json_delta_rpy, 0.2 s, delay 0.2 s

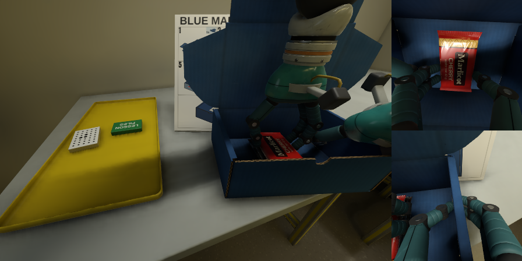R 488 -243 847, 65 0 -76, 6 -100 6, 3, tips 0 -12 143, 12 8 145, -12 9 146. L 459 -122 861, 0 -1 -100, -16 99 -1, 59, tips 0 38 145, 12 -38 146, -12 -38 146. Base. Head 7 33. Camera 196 11 1046, 83 10 -55, 12 -99 0

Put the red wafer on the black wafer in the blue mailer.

{"right": {"grip": 0.00}, "left": {"position": {"x": -0.1, "y": -0.2, "z": 0.3}, "grip": 0.51, "thumb": {"thumb_x": 0.0, "thumb_y": 20.2, "thumb_z": 3.1}, "index": {"index_x": 0.0, "index_y": -16.3, "index_z": 1.8}, "middle": {"middle_x": 0.0, "middle_y": -15.6, "middle_z": 2.0}}}
